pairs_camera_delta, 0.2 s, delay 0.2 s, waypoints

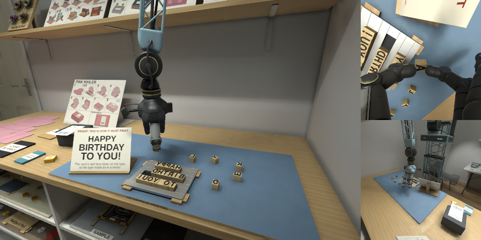R -87 89 664, 3 93 37, -17 -36 92, 16, tips 0 -21 158, 30 113 166, 0 18 160, -30 113 166. Camera 374, -3 -95 -31

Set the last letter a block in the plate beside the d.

position x=-11 y=+5 z=-13 rotation rx=+1.6 ry=+6.7 rz=+2.8 grip=-4 thumb thumb_x=+0 thumb_y=+2 thumb_z=-1 index index_x=+0 index_y=+0 index_z=+0 middle middle_x=+0 middle_y=-2 middle_z=-1 ring ring_x=+0 ring_y=+0 ring_z=+0
